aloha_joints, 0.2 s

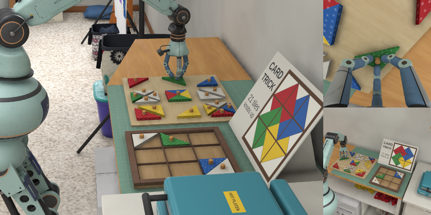R joints -13 53 68 -2 54 -77, 608 145 38, 0 0 -100, -1 100 0, 23, tips 0 -20 147, 17 10 146, -17 9 147. Torso joints 307. Base. Camera 242 -1875 842, 14 90 -42, 99 -14 2
[-0.229, 0.916, 1.193, -0.027, 0.941, -1.336, 0.16, 0.000, -0.020, 0.147, 0.017, 0.010, 0.146, -0.017, 0.009, 0.147, 0.307, 0.000, 0.000, 0.000]

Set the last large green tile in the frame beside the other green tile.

[-0.229, 0.923, 1.193, -0.027, 0.934, -1.336, 0.09, 0.000, -0.015, 0.147, 0.013, 0.007, 0.146, -0.012, 0.006, 0.147, 0.307, 0.000, 0.000, 0.000]
